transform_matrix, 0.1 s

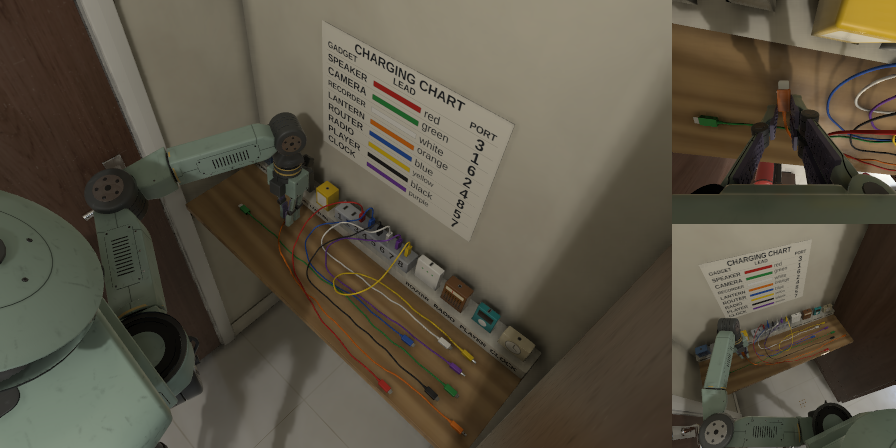R 669 213 43, -9 -1 -100, 18 -98 0, 15. Base. Camera 232 -410 960, 43 44 -79, 73 -69 1
matrix: 0.980 0.178 -0.087 0.669 0.178 -0.984 -0.011 0.213 -0.087 -0.005 -0.996 0.043; gripper: 0.015
base: 0.000 0.000 0.000

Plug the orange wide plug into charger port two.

matrix: 0.995 0.039 -0.088 0.688 0.040 -0.999 0.001 0.209 -0.087 -0.005 -0.996 0.036; gripper: 0.011
